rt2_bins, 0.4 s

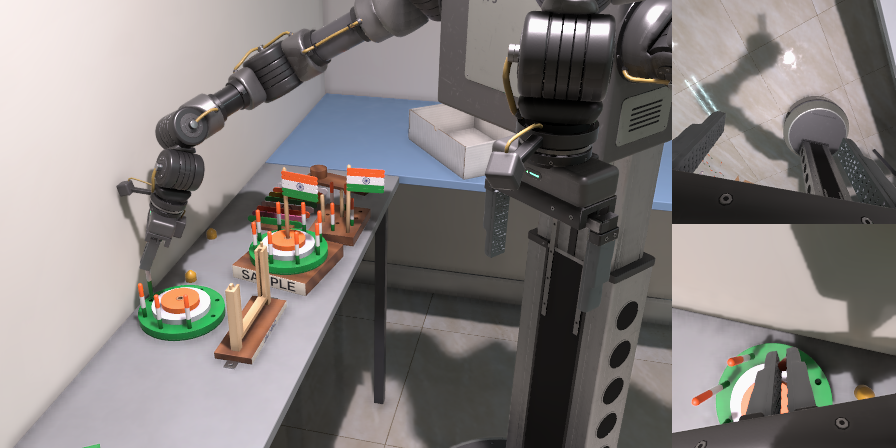R 583 -501 109, 37 -18 -91, -43 -90 0, 7. L 495 394 505, 0 0 -100, 0 -100 0, 110. Base. Camera 1019 827 908, -49 -73 -47, -83 56 -2

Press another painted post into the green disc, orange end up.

0 129 127 121 128 128 128 254 128 128 128 128 128 128 0 128 128 128
